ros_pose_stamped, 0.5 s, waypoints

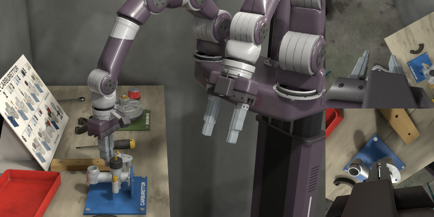R 497 -112 925, -1 -1 -100, -91 -40 2, 8. L 442 323 1153, 39 14 -91, 33 -94 0, 49. Base. Camera 1027 1011 1583, -50 -78 -39, -84 54 0
right_pose: {position: {x: 0.4967, y: -0.1121, z: 0.9252}, orientation: {x: 0.838, y: -0.546, z: -0.003, w: 0.009}}
right_gripper: {position: 0.0077}
left_pose: {position: {x: 0.4420, y: 0.3232, z: 1.1533}, orientation: {x: -0.963, y: -0.166, z: -0.211, w: 0.035}}
left_gripper: {position: 0.0491}
base: {forward: 0.0000, left: 0.0000, turn_left: 0.000}

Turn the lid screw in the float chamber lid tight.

right_pose: {position: {x: 0.4963, y: -0.1115, z: 0.9223}, orientation: {x: 0.569, y: -0.823, z: -0.004, w: 0.008}}
right_gripper: {position: 0.0000}
left_pose: {position: {x: 0.4423, y: 0.3234, z: 1.1532}, orientation: {x: -0.963, y: -0.167, z: -0.211, w: 0.034}}
base: {forward: 0.0000, left: 0.0001, turn_left: 0.000}
